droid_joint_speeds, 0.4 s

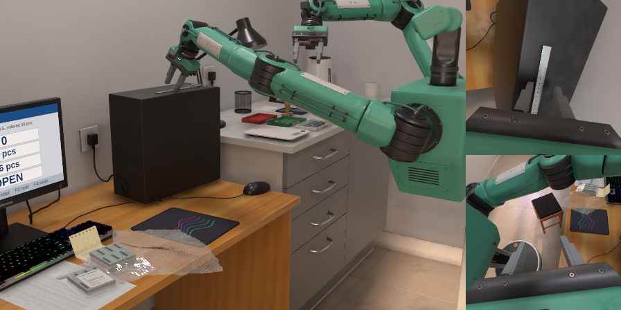R joints 144 25 -117 95 -3 63 -63, 462 40 482, -25 68 -69, 94 34 0, 60. L joints 110 9 -94 29 91 -76 -72, 899 177 385, 53 -3 -85, 85 -5 53, 36. Torso joints 517. Camera -341 1638 652, 54 -80 -26, -83 -56 0

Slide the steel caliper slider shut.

[0.00, 0.00, 0.00, 0.01, 0.00, -0.01, 0.00, 0.45, 0.19, 0.12, -0.14, 0.21, 0.09, -0.19, 0.04, 0.59, 0.002]
